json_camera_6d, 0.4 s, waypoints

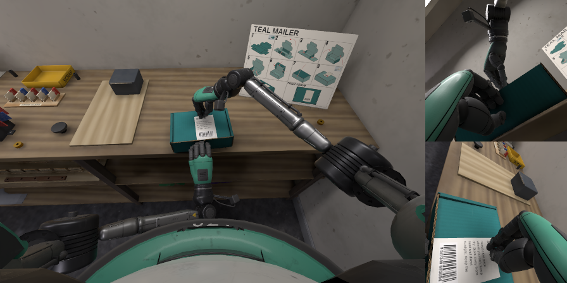R -39 -101 645, -8 54 84, -91 -38 16, 0, tips 13 43 122, 22 50 126, 3 51 126, -12 51 121, -28 71 109. L -26 25 633, -6 -60 79, 2 79 61, 11, tips 15 -34 124, 21 -60 125, 4 -60 125, -12 -61 122, -28 -64 109. Base. Head -1 55. Camera 1437, 0 -57 -82
{"right": {"position": [-0.039, -0.101, 0.645], "rotation": [-0.407, 0.752, -0.518, -0.910, -0.383, 0.159], "gripper": 0.000, "thumb": [0.013, 0.043, 0.122], "index": [0.022, 0.050, 0.126], "middle": [0.003, 0.051, 0.126], "ring": [-0.012, 0.051, 0.121], "little": [-0.028, 0.071, 0.109]}, "left": {"position": [-0.026, 0.025, 0.633], "rotation": [0.998, -0.057, 0.038, 0.022, 0.794, 0.607], "gripper": 0.011, "thumb": [0.015, -0.034, 0.124], "index": [0.021, -0.060, 0.125], "middle": [0.004, -0.060, 0.125], "ring": [-0.012, -0.061, 0.122], "little": [-0.028, -0.064, 0.109]}, "base": [0.000, 0.000, 0.000], "head": [-0.020, 0.955]}

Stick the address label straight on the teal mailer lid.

{"right": {"position": [-0.039, -0.101, 0.646], "rotation": [-0.407, 0.752, -0.518, -0.910, -0.382, 0.159], "gripper": 0.000, "thumb": [0.013, 0.043, 0.122], "index": [0.022, 0.049, 0.126], "middle": [0.004, 0.050, 0.126], "ring": [-0.012, 0.051, 0.121], "little": [-0.028, 0.071, 0.109]}, "left": {"position": [-0.027, 0.013, 0.640], "rotation": [0.998, -0.050, 0.033, 0.019, 0.795, 0.607], "gripper": 0.013, "thumb": [0.015, -0.033, 0.124], "index": [0.021, -0.061, 0.125], "middle": [0.003, -0.061, 0.125], "ring": [-0.012, -0.061, 0.122], "little": [-0.028, -0.063, 0.109]}, "base": [0.000, 0.000, 0.000], "head": [-0.020, 0.955]}
